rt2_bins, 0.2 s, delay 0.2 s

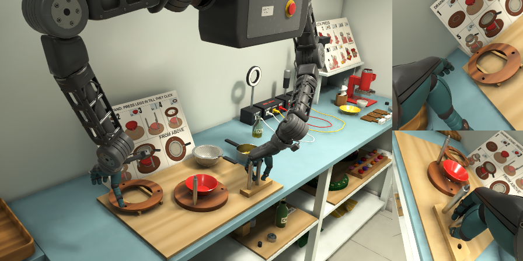R -33 -68 845, 0 1 -100, 77 64 0, 16, tips 15 30 124, 24 60 126, 6 62 125, -10 40 66. L 123 434 920, 0 0 -100, -98 18 0, 96, tips 15 26 115, 21 -120 115, 4 -120 117, -13 -121 113. Base. Camera -708 892 1538, 66 -63 -41, -69 -73 2

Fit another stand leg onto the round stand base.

0 128 128 128 128 128 128 255 128 129 128 128 127 128 128 127 128 128 128 128 128 128 128 128 128 128 0 128 128 128 128 128 128 128 128 128 128 128 128 128 128 128
